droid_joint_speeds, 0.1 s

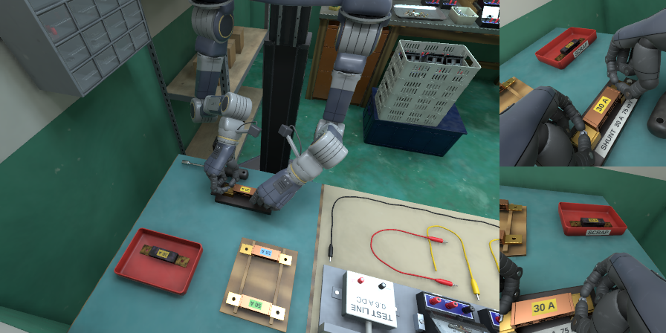R joints 23 18 -62 113 -15 -92 79, 462 -61 35, 21 31 -93, 83 -56 0, 0, tips 18 35 106, 18 56 108, 6 43 64, -10 40 58, -21 40 52. L joints -4 21 -2 99 34 -92 -11, 462 36 35, -21 -31 -93, -82 57 0, 0, tips 18 -35 106, 19 -56 108, 7 -44 65, -9 -40 58, -21 -41 52. Torso joints 521. Base. Camera 847 106 633, -62 -17 -77, -25 97 0

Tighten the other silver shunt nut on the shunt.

[0.09, -0.04, -0.01, 0.03, 0.06, 0.09, -0.15, 1.00, 0.000, 0.000, 0.000, -0.002, 0.011, 0.008, 0.000, 0.000, 0.000, 0.000, 0.000, 0.000, 0.000, 0.000, 0.000, -0.02, -0.04, 0.00, 0.07, -0.07, 0.05, 0.11, 1.00, 0.000, 0.015, 0.005, 0.000, -0.010, 0.006, 0.000, 0.000, 0.000, 0.000, 0.000, 0.000, 0.000, 0.000, 0.000, 0.000, 0.000, 0.000, 0.00]
